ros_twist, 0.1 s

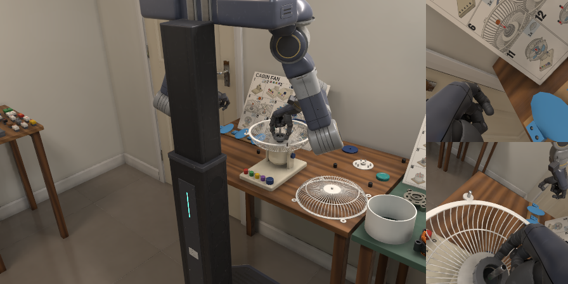R 304 -26 157, -16 0 -99, 0 100 0, 29, tips 15 16 125, 15 75 125, 6 45 63, -10 42 56, -22 42 51. L 443 441 96, 1 29 -96, -100 3 0, 27, tips 16 -18 106, 16 -76 107, 7 -44 74, -10 -40 66, -22 -39 59. Base. Camera -843 -822 811, 63 64 -44, 69 -72 -6

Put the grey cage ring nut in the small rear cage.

right_twist: {linear: {x: 0.001, y: 0.000, z: -0.019}, angular: {x: 0.00, y: 0.00, z: 0.00}}
right_gripper: {position: 0.014}
right_thumb: {thumb_x: 0.000, thumb_y: 0.000, thumb_z: 0.000}
right_index: {index_x: 0.000, index_y: 0.000, index_z: 0.000}
right_middle: {middle_x: 0.000, middle_y: 0.000, middle_z: 0.000}
right_ring: {ring_x: 0.000, ring_y: 0.000, ring_z: 0.000}
right_little: {little_x: 0.000, little_y: 0.000, little_z: 0.000}
left_twist: {linear: {x: 0.000, y: 0.000, z: 0.000}, angular: {x: 0.00, y: 0.00, z: 0.00}}
left_gripper: {position: 0.027}
left_thumb: {thumb_x: 0.000, thumb_y: 0.000, thumb_z: 0.000}
left_index: {index_x: 0.000, index_y: 0.000, index_z: 0.000}
left_middle: {middle_x: 0.000, middle_y: 0.000, middle_z: 0.000}
left_ring: {ring_x: 0.000, ring_y: 0.000, ring_z: 0.000}
left_little: {little_x: 0.000, little_y: 0.000, little_z: 0.000}
cmd_vel: {linear: {x: 0.000, y: 0.000}, angular: {z: 0.00}}
